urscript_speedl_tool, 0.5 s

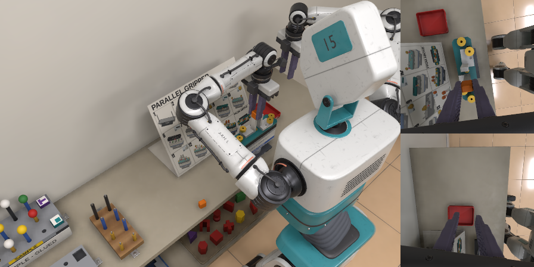R 338 1009 1243, -1 100 -1, 54 0 -84, 35. L 194 1006 1012, 0 100 1, 64 1 -77, 24. Base. Camera 2070, 0 74 67, 100 0 0

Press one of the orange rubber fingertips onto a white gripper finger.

speedl(in_tool([0.000, 0.000, 0.000, 0.00, 0.00, 0.00]), a=5) # right
rq_move(184) # right
speedl(in_tool([-0.001, 0.000, 0.022, 0.00, 0.00, 0.00]), a=5) # left
rq_move(252) # left
set_base([0.000, 0.000, 0.000])
